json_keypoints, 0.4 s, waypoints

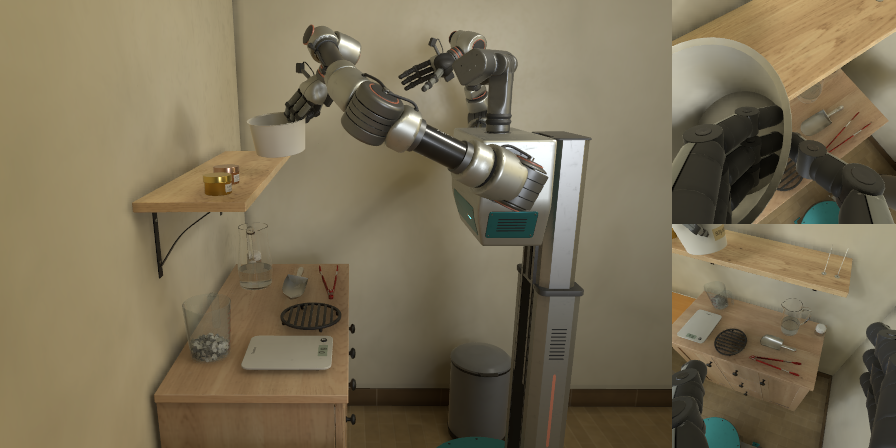R 226 -381 667, 82 22 -54, 34 -93 13, 126, tips 0 -75 145, 23 74 147, 0 74 147, -23 74 147. L 583 -33 573, 54 -36 -76, -62 -79 -6, 0, tips 0 7 142, 23 -10 145, 0 -7 144, -23 -8 145. Base. Camera 440 1442 677, 3 -97 -26, -100 -3 -1
{"right": {"points": [128.1, -407.2, 731.7, 201.1, -312.7, 657.6, 250.7, -448.8, 677.2], "thumb": [0.0, -75.3, 145.1], "index": [23.0, 73.6, 146.7], "middle": [0.0, 73.6, 146.7], "ring": [-23.0, 73.6, 146.7]}, "left": {"points": [518.6, 9.8, 664.9, 577.0, -41.3, 572.8, 589.3, -25.6, 574.0], "thumb": [0.0, 7.5, 141.7], "index": [23.0, -9.7, 145.2], "middle": [0.0, -7.1, 144.5], "ring": [-23.0, -8.1, 145.3]}, "base": [0.0, 0.0, 0.000]}

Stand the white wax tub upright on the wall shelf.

{"right": {"points": [128.1, -407.4, 731.6, 201.1, -312.7, 657.7, 250.9, -448.7, 677.1]}, "left": {"points": [607.7, -31.1, 645.4, 670.0, -69.7, 549.8, 682.3, -54.4, 553.7], "thumb": [0.0, -12.0, 130.4], "index": [23.0, 5.3, 138.3], "middle": [0.0, 5.5, 138.5], "ring": [-23.0, 3.3, 140.3]}, "base": [0.0, 0.2, 0.000]}
